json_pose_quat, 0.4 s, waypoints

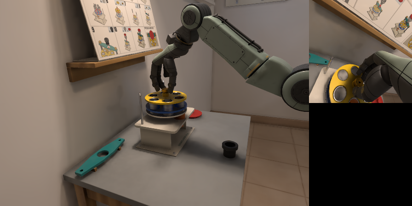R 583 -279 208, 0 0 -100, 76 -64 0, 31, tips 20 31 149, 30 86 150, 8 76 150, -13 48 80. Camera 500 439 397, 17 -93 -32, -99 -15 -6
{"arm": {"position": [0.583, -0.279, 0.208], "rotation": [0.000, 0.907, 0.422, 0.001], "gripper": 0.031, "thumb": [0.020, 0.031, 0.149], "index": [0.030, 0.086, 0.150], "middle": [0.008, 0.076, 0.150], "ring": [-0.013, 0.048, 0.080]}}

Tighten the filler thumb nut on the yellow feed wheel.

{"arm": {"rotation": [0.000, 0.906, 0.423, 0.001], "gripper": 0.025, "thumb": [0.020, 0.030, 0.149], "index": [0.031, 0.069, 0.150], "middle": [0.008, 0.077, 0.150]}}
